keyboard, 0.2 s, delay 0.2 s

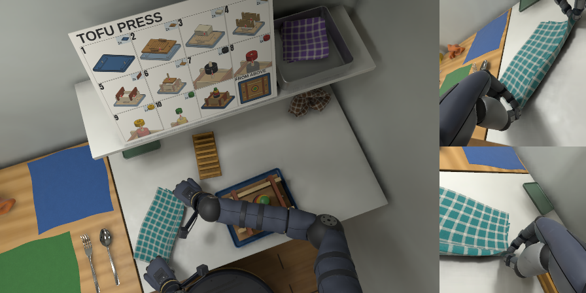R -106 1147 168, 0 100 0, -77 1 64, 0, tips 16 40 123, 16 54 124, 7 45 63, -10 43 56, -22 42 51. L -165 1147 -47, -3 100 3, 72 4 -70, 0, tips 15 -40 123, 17 -54 124, 7 -45 63, -10 -43 56, -22 -42 51. Base. Camera 1180, 1 96 30, 100 -1 0

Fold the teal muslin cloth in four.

R> d2 f3 s1 e1 L> d3 f3 s1
